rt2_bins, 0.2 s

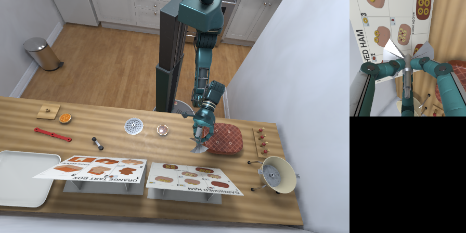R 298 -493 290, 23 -52 -82, 16 85 -49, 11, tips 0 -14 151, 12 7 151, -12 7 151. Base. Camera 245 -801 980, -13 45 -88, 88 47 11

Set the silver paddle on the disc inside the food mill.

0 128 128 128 128 128 128 227 128 128 128 128 128 128 128 128 128 175 126 109
